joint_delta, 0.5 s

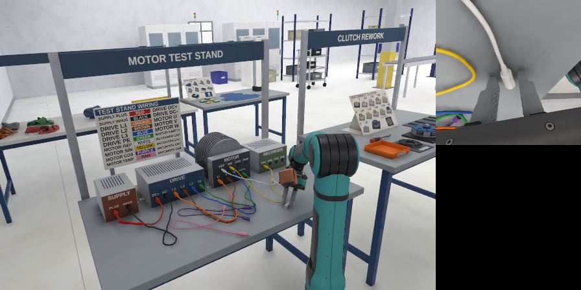R joints 35 -3 120 16 89 -151, 447 -201 17, -19 46 -87, -93 -38 0, 26. Base. Camera -438 643 735, 82 -46 -33, -51 -86 -5

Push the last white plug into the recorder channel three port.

R500500500500500500474 B500500500
